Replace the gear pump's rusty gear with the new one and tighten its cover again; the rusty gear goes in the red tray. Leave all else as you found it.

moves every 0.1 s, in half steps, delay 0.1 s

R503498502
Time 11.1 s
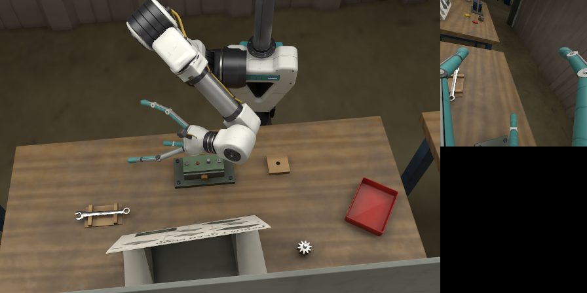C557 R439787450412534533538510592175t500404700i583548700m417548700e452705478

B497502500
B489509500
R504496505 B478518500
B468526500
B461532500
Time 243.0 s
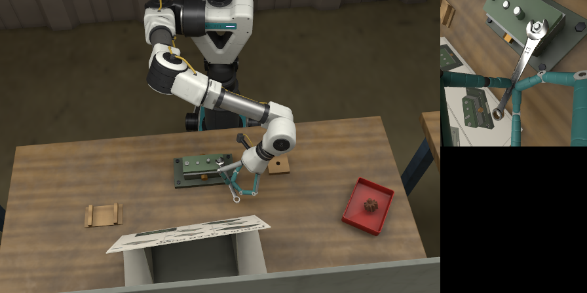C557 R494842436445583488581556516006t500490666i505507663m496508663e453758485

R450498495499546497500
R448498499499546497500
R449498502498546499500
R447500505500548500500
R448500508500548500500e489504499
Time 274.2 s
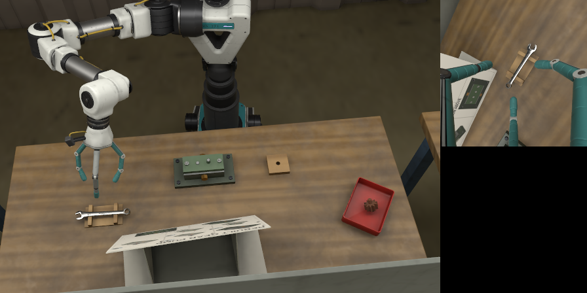C557 R402809426484585449489549586089t500449700i544525699m456526699e355768530

R515424547437496511500
R515434543444496510500
R513446535455498507500
R511466522472498505500
hold
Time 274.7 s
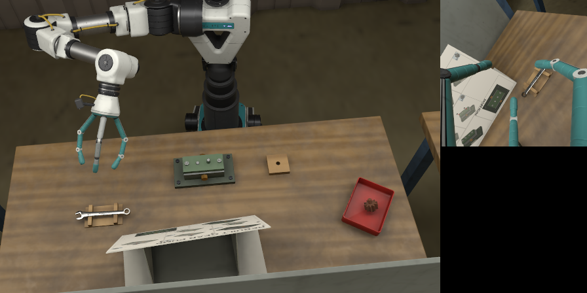C557 R403795432481559422484577562090t500449700i545525699m456526699e348775543

R504492505495500502500
hold
hold
hold
hold
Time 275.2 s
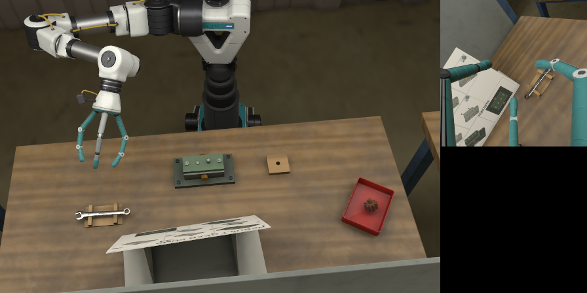C557 R404794432481557420483578560090t500449700i545525699m456526699e348775544

hold
hold
hold
hold
hold
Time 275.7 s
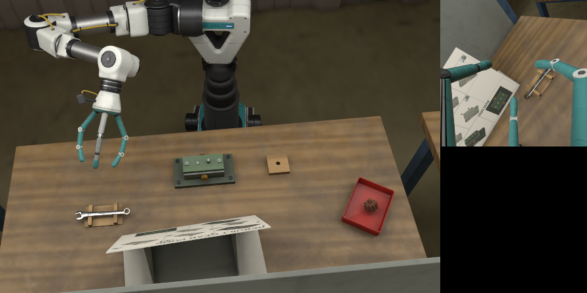C557 R404794432481557420483578560090t500449700i545525699m456526699e348775544

done
